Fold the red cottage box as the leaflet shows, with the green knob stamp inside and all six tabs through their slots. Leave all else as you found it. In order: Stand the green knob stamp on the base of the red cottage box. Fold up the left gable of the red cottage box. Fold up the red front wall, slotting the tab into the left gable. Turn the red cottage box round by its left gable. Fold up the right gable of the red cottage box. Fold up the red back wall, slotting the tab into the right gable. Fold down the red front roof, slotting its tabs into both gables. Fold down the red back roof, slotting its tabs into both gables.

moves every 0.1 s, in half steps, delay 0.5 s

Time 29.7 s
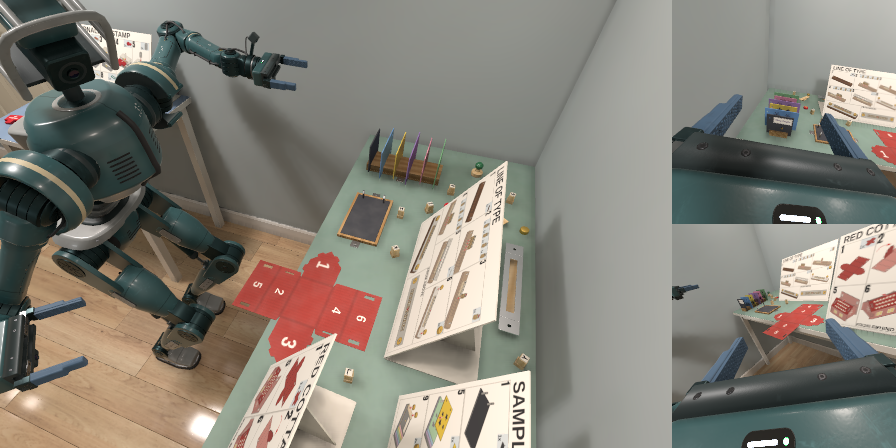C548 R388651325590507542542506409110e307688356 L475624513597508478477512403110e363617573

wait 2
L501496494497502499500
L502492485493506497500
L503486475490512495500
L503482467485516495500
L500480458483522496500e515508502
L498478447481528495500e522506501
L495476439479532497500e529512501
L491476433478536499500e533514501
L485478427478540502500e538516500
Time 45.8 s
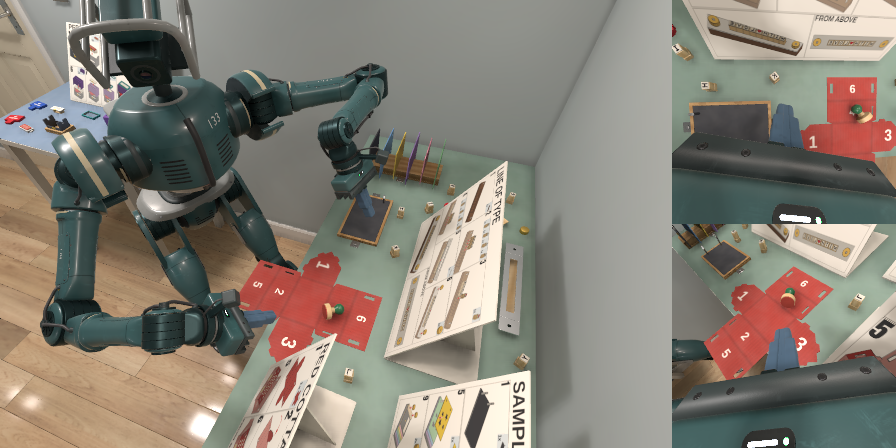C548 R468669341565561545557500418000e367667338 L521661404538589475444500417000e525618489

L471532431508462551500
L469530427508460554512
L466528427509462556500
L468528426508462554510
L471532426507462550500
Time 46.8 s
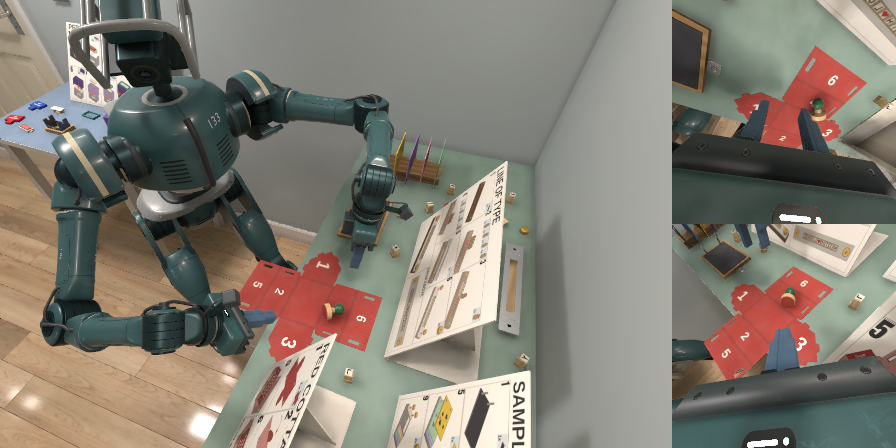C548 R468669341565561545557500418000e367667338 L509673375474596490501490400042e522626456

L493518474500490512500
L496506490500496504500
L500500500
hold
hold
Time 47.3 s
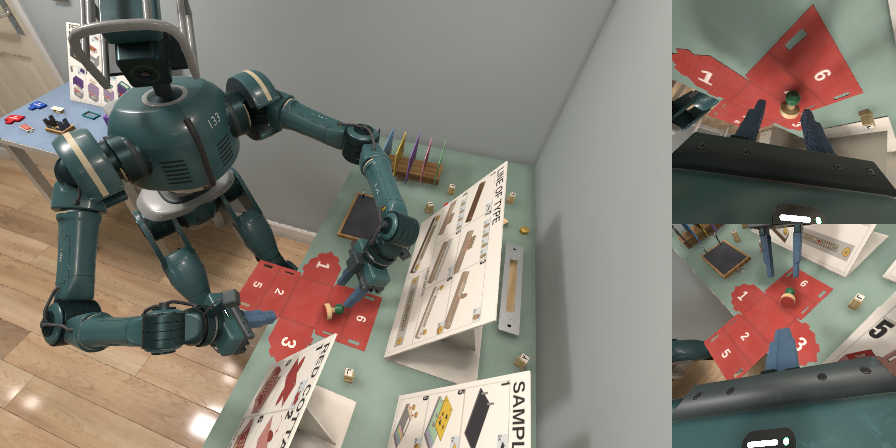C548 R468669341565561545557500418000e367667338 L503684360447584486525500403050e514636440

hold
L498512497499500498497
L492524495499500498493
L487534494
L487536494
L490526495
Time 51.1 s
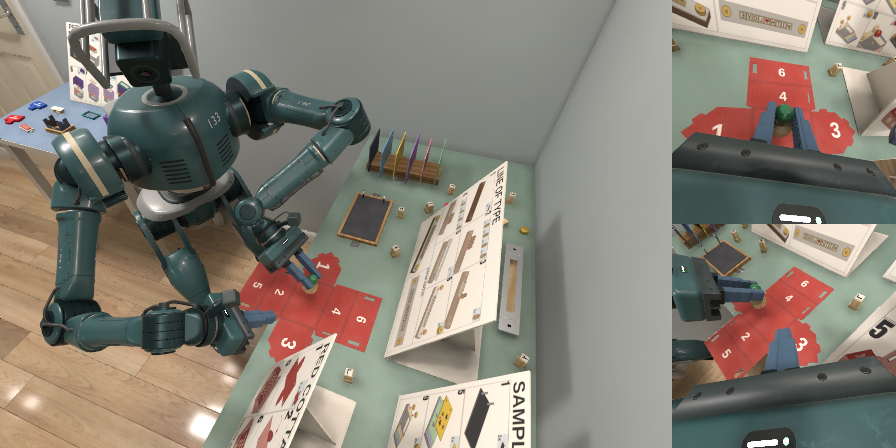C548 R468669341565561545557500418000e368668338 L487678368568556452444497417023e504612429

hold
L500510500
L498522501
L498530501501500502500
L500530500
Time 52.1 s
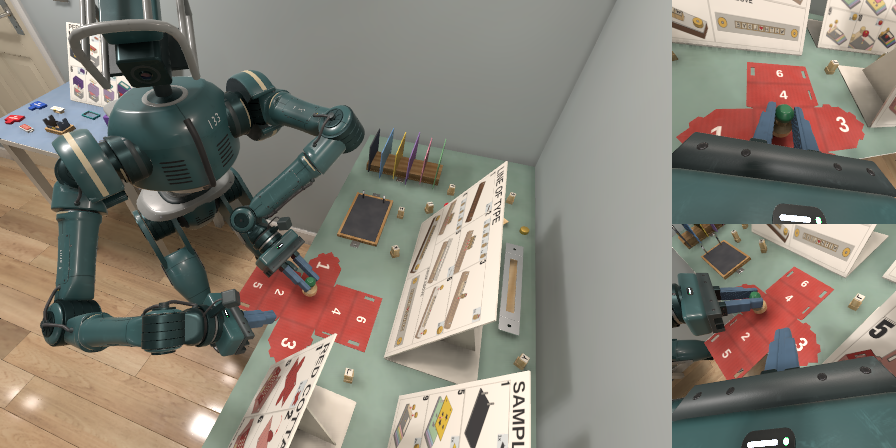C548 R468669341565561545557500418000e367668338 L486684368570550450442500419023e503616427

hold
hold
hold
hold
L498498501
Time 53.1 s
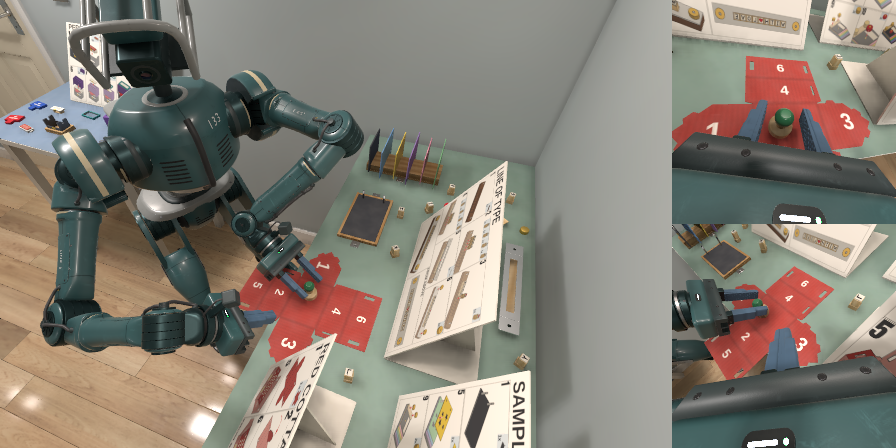C548 R468669341565561545557500418000e367668338 L486685368570550450442500419046e503617426

R523536537 L515498528550546521513
R539556558 L524506532557552524500
R547570572500498500500 L523504533557554524515
R546572566 L523502533557554524500
R542562549 L523500533555554525515
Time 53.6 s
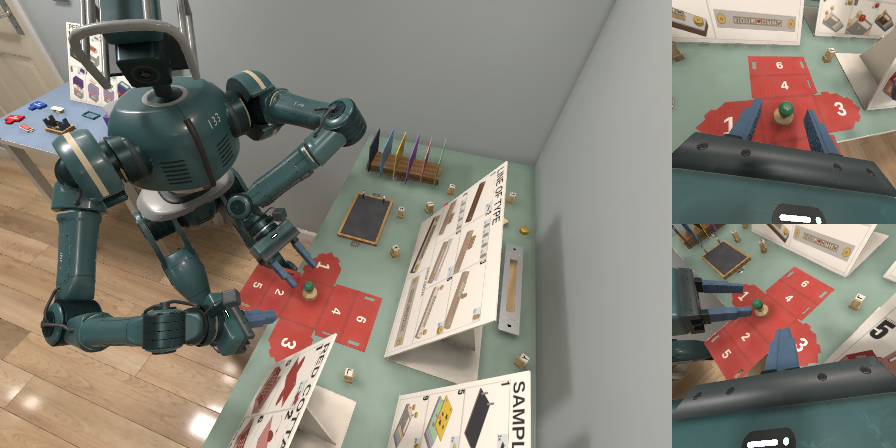C548 R468671343565561545557500418000e368668338 L482679374560562449431508428061e507608433

R530548529 L522500536555554525500
R516536514 L523502537555556525506
R505522504 L519522535544554518500
R503510501 L514544531530552510500
R500506500 L511560526517544504500
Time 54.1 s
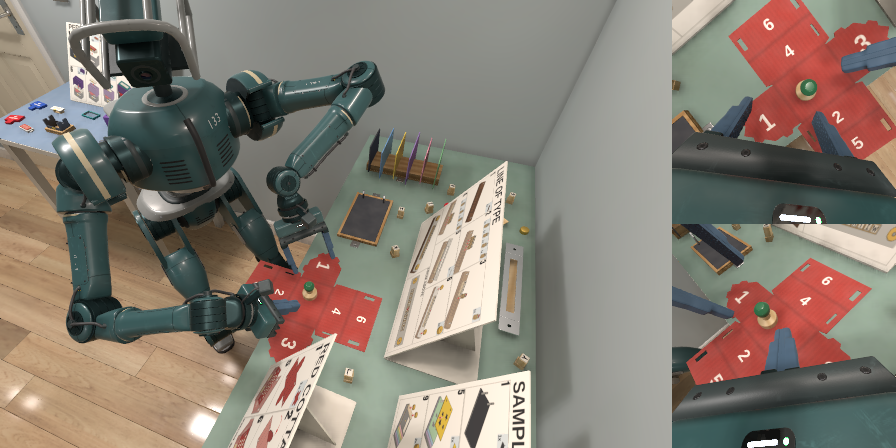C548 R479688359564561546558500419000e374677345 L488680383520593470404513476093e517601457

L507564519506536501500
L504550510500522500500
L502532503e500510493
L500516500
L500510500
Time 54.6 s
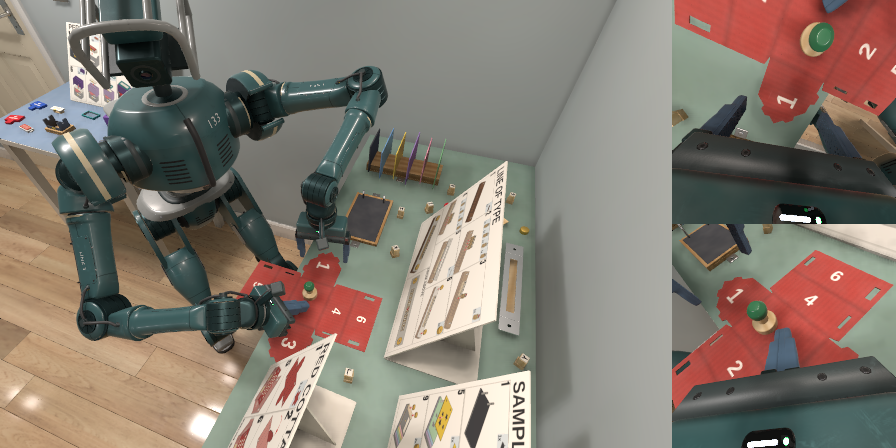C548 R482692361565561546558500418000e375679347 L493688392500600500403500526099e520608458

R499506498
hold
hold
L500508500500500500492
L498508501500500500487
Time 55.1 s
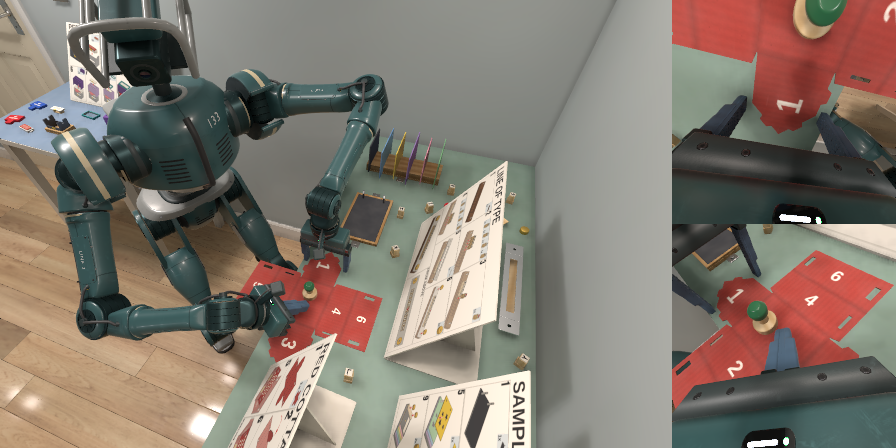C548 R482692361565561546558499418000e375678347 L493694393499600500406499535099e520611457

L498506501
L498504501
L497500499
L497494499
L497482499
L498474497
L497472492
L497472488
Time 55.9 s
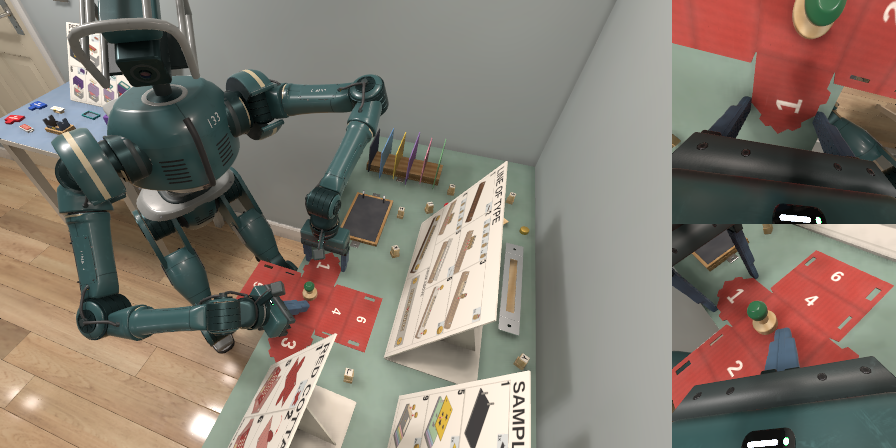C548 R482692361565561546558500418000e375678347 L493694393499600500406499535087e520611457

L495470484
L493472481
L491476477
L491480475
L489484471
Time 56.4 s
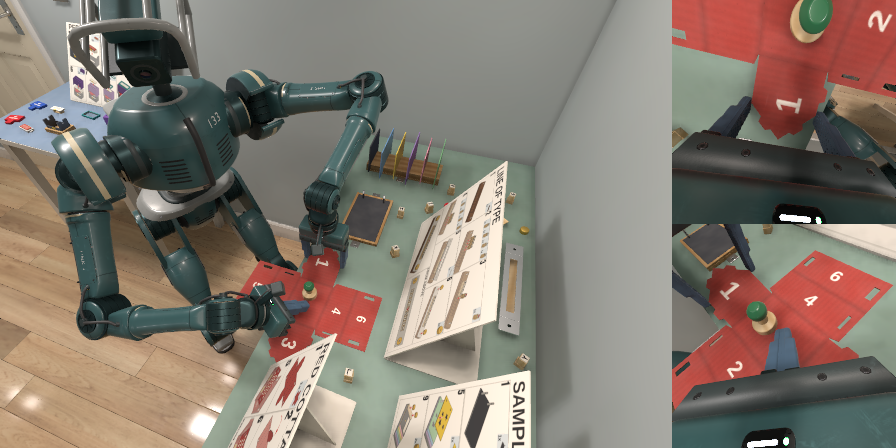C548 R482692361565561546558500418000e375678347 L492688392499600501406499535087e520609457

L488488470
L488494470
L490498473500500500511
L495502484500498500500
L499502498500490500510
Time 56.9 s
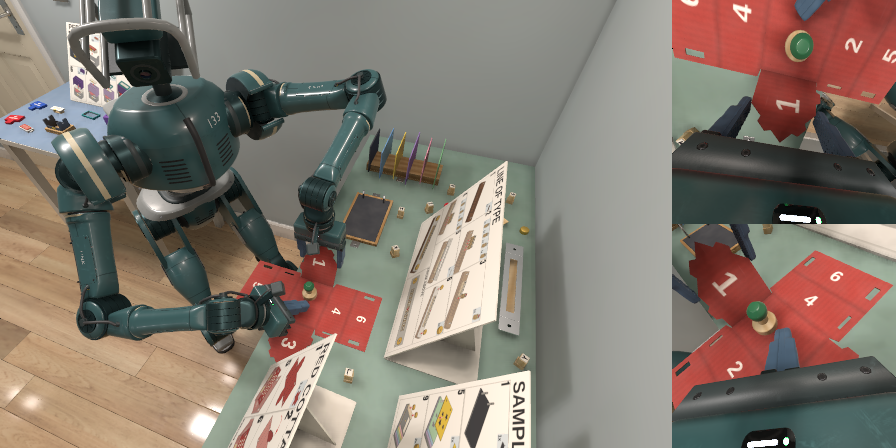C548 R482692361565561546558500418000e375678347 L490682386499600500406499535087e517606453

L505500511500464500500e501486513
L509498523500436500500
L511498526498422501500
L510500524498416501500
L506500517498414504500
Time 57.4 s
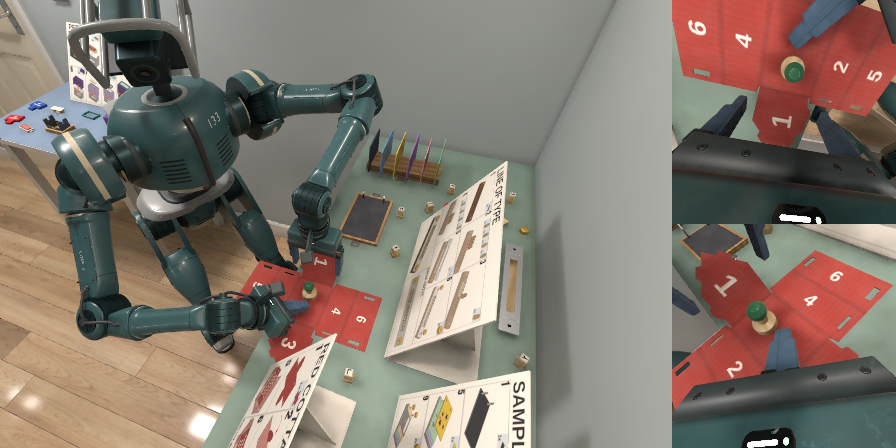C548 R482692361565561546558500418000e375678347 L488681381499600501405499532100e515606448

R497506499 L505502511495412508500e505488523
L504502510494412509500
L504502507493414507497
L503502505493420507500
L502502503492432510488
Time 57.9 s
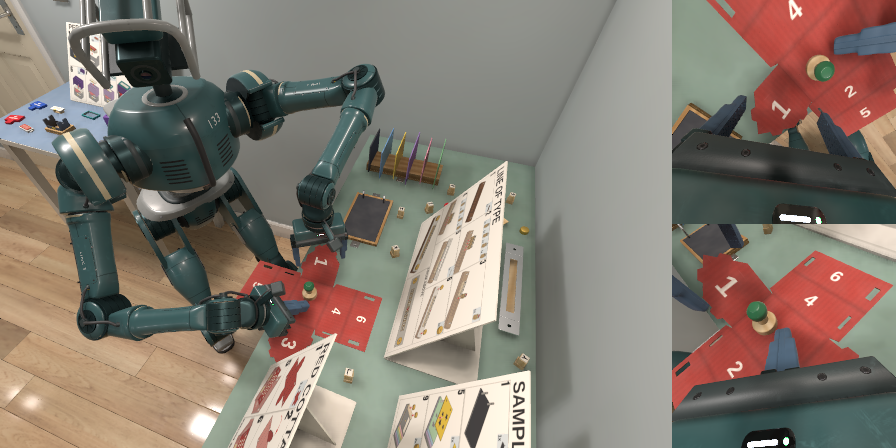C548 R482692361565561546558500418000e375679347 L490680387498600499407498463100e517603454

L498500497486458511500
L498498489481484507484
L498490485484496501500
L494486483488500496480
L495486480492498491500
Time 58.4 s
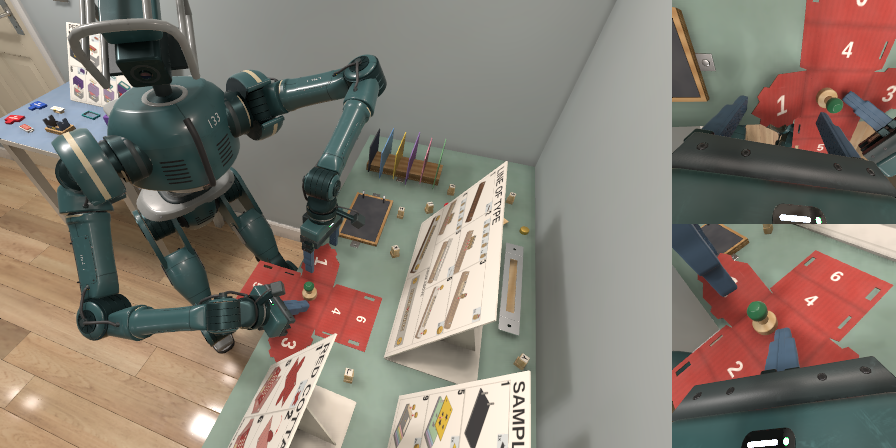C548 R482692361565561546558500418000e375679347 L491681388495599489459488410088e518600461

L496490482495498489479e485476479
L497498483500498486500
L498502482507498484479
L498504482511498484500
L498506485512498485479
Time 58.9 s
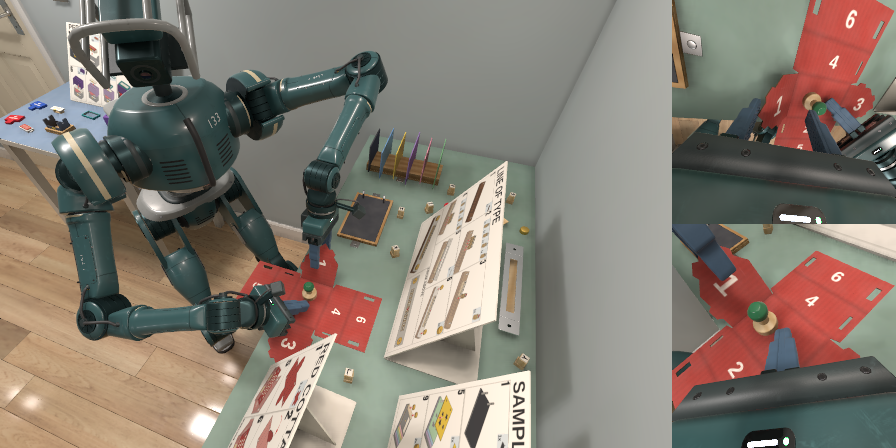C548 R482692361565561546558500418000e375679347 L490678385497597476466476409057e518599463

L497506488513498487500
L498506489514500489482
L499506494513500490500
L498504497511500491500
L500504500507500496500
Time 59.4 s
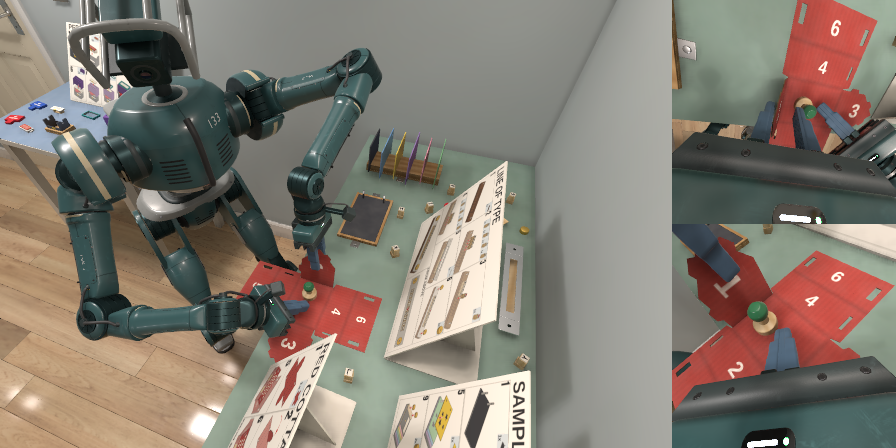C548 R482692361565561546558500418000e375679347 L489678380511598482465487407018e513594452

L503504501503500498500
hold
hold
R493492497 L501504502
R488478496 L501504502502500499500
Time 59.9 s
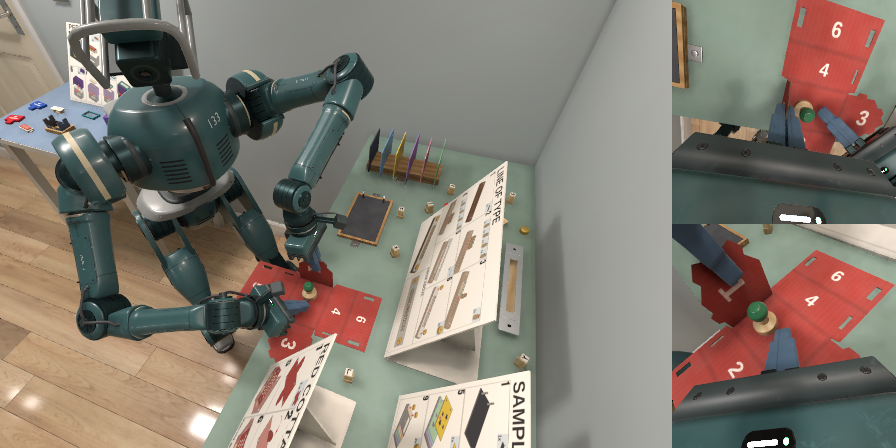C548 R482692361565561546558500418000e375679347 L488679378519598492465499406001e508594444

R481458500499502503500 L504502507502498499500
R474450516501504506500 L509502515500496500500
R465456543502506511500e487494494 L519502531500494500500
R460464565503510512500 L526500543500492500500
R456468574504512514500 L528500546500490500500
R454470573503512517500 L530500545500490500500
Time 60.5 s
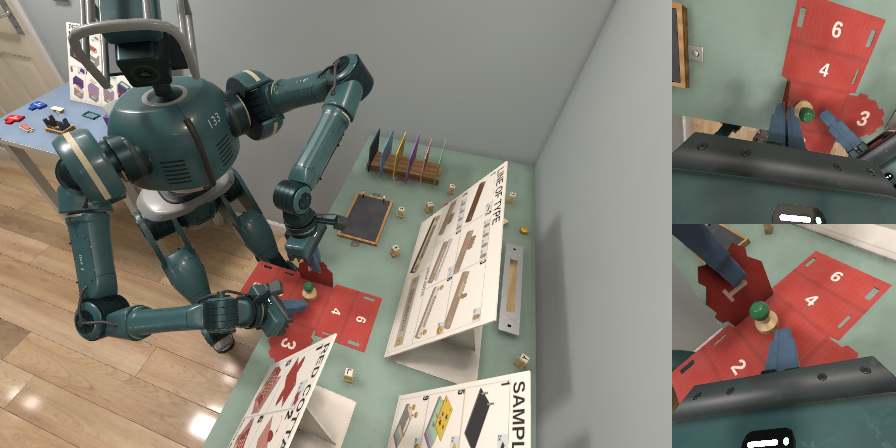C548 R480689361564561546558500418000e373677345 L489679378518598493465500406001e508594444

R454470571503510517500 L530500545503490501500
R452472567504510514500 L529500543501490502500
R441488560503508512500 L527500533503492508500
R432508549501506509500 L523498521504496514500
R438530536 L520496509506498522500
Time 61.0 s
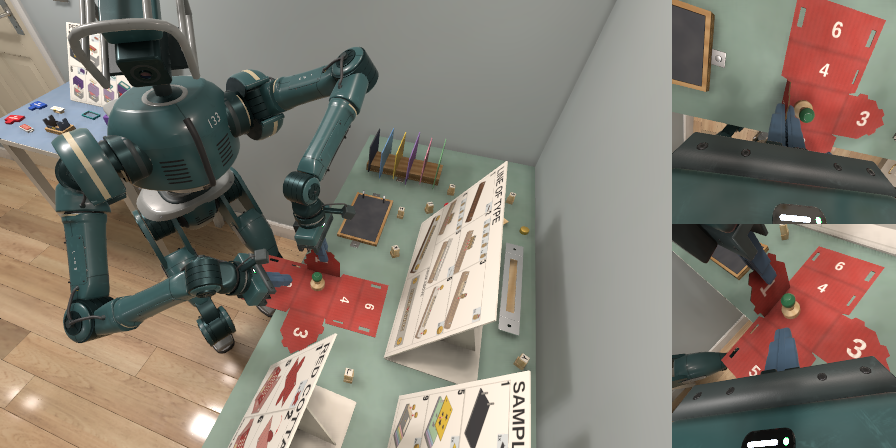C548 R469678375561567541550507414000e370676344 L494679388519598494472499404001e513593454

R450548526 L517496501507500526500
R476560515 L514498496508500524500
R500560507 L510500496506500517500
R506540501e487520517 L506502499504500510500
R503518501e495512510 Le499498498
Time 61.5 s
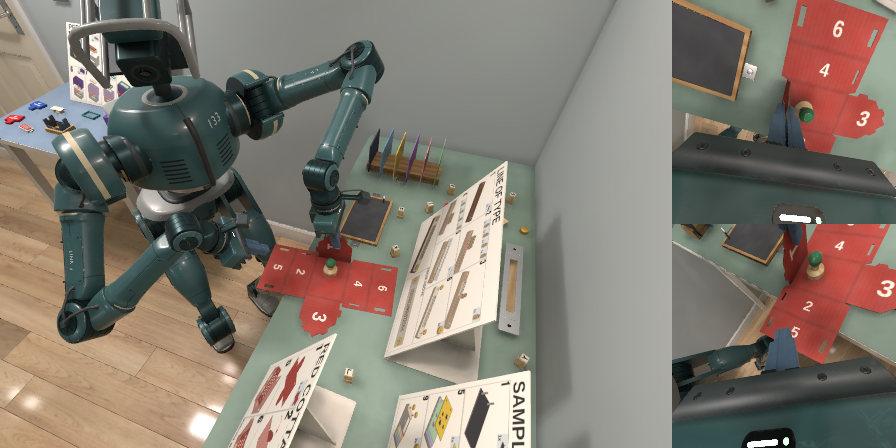C548 R454675390557573537542513410000e363677344 L501678396511599497478499402001e517595465

hold
hold
hold
R511504503
R523508507
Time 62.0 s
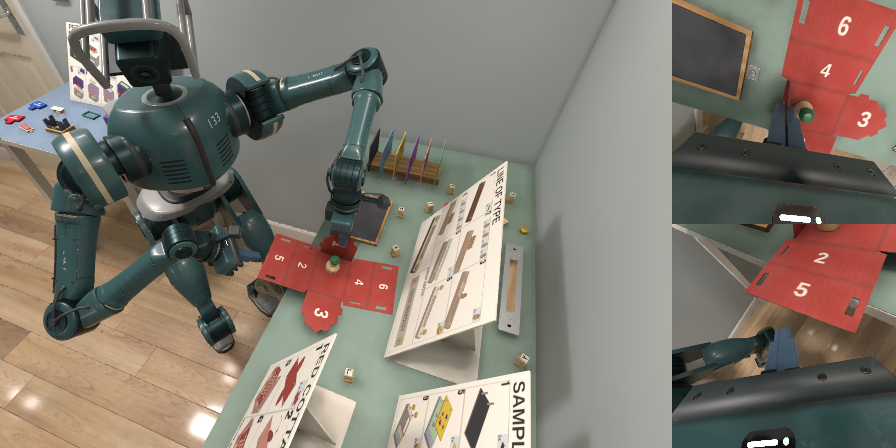C548 R449688393557573538542514410000e355682349 L504677396495600501478500402001e519599466

R534508509503500501500 L498504501501500497500
R538502512 L496504500499500494500
R531486512503504498500 L491508501498500485500
R521470511505510497500 L488510503495500477500
R518460506507514496500 L483510503494500475500e492490486
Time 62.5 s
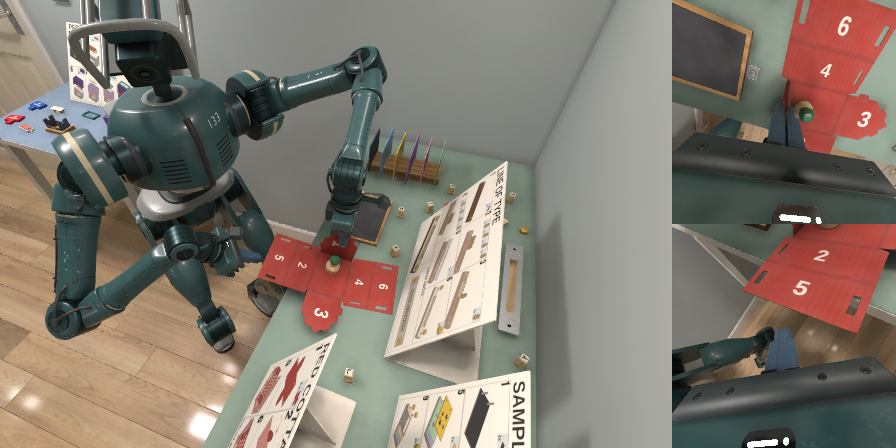C548 R451689394557573538542514410000e358682349 L504677396495600501478500402001e519598466

R523458502510518496500 L483510503495500477500e497500488
R531462500510520494500 L488508500496500486500
R536464497511524491500 L493506500499500494500
R539470495513526490500
R541480494513526490500
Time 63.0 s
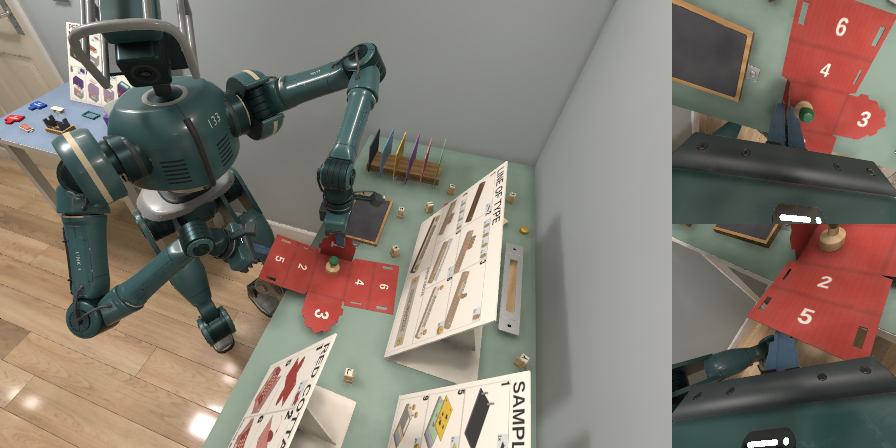C548 R459685397559571538538517409000e367684351 L502678396509600498478500402001e517595464

R541496494511522488500
R539508495509516485500
R536518497505512485500
R529524498504508488500
R527528498504504491500
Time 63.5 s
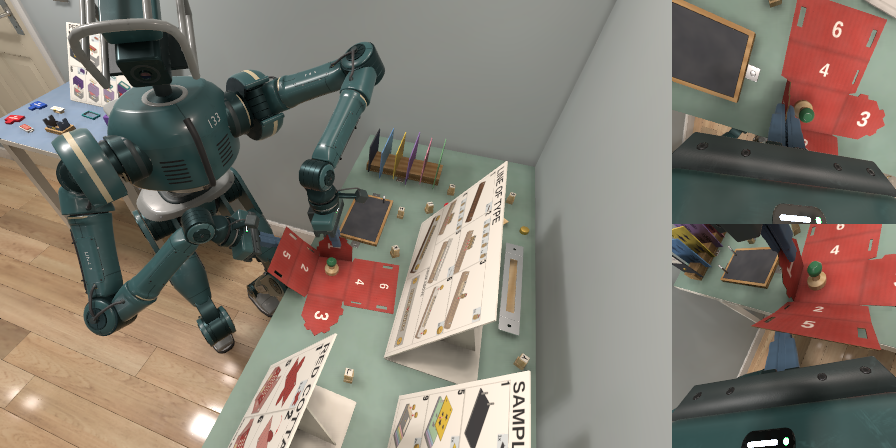C548 R468676396571563531519525405000e374686355 L500679397519598496479500402001e516595463

R525526499502500492500 L497504499500502500500
R523520500
R522514501
R521506499
R518502498
